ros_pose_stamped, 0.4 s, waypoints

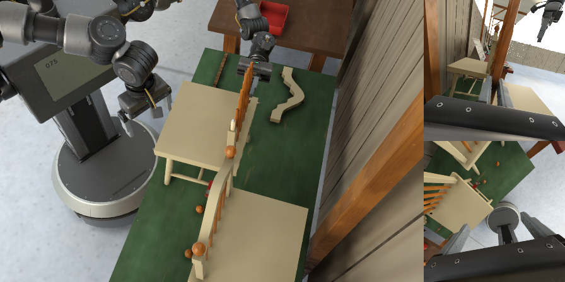R 456 30 534, 0 0 -100, 0 -100 0, 110. L 485 373 380, 52 -85 1, -85 -52 0, 13. Base. Camera 981 -229 1375, -38 34 -86, 66 75 1
right_pose: {position: {x: 0.4556, y: 0.0302, z: 0.5338}, orientation: {x: 1.000, y: 0.000, z: 0.000, w: 0.000}}
right_gripper: {position: 0.1100}
left_pose: {position: {x: 0.4850, y: 0.3727, z: 0.3803}, orientation: {x: 0.616, y: -0.344, z: 0.619, w: 0.346}}
left_gripper: {position: 0.0126}
base: {forward: 0.0000, left: 0.0000, turn_left: 0.000}

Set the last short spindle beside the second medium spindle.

left_pose: {position: {x: 0.4847, y: 0.3725, z: 0.3689}, orientation: {x: 0.616, y: -0.344, z: 0.619, w: 0.346}}
left_gripper: {position: 0.0000}
